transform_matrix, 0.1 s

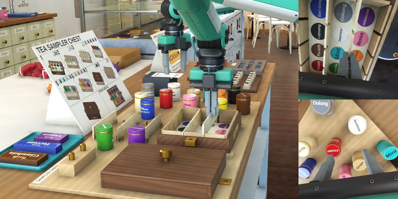R 643 -314 137, 0 1 -100, -61 -79 0, 61. L 455 5 88, 0 0 -100, -100 0 0, 3. Base. Camera 231 1196 451, 31 -92 -26, -95 -31 -3
right matrix: 0.791 -0.612 -0.005 0.643 -0.612 -0.791 0.006 -0.314 -0.007 -0.002 -1.000 0.137; gripper: 0.061
left matrix: 0.003 -1.000 0.002 0.455 -1.000 -0.003 -0.004 0.005 0.004 -0.002 -1.000 0.088; gripper: 0.003
base: 0.000 0.000 0.000

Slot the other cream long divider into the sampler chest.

right matrix: 0.791 -0.612 -0.005 0.643 -0.612 -0.791 0.005 -0.314 -0.007 -0.001 -1.000 0.137
left matrix: 0.003 -1.000 0.002 0.454 -1.000 -0.003 -0.005 0.005 0.005 -0.002 -1.000 0.070; gripper: 0.000
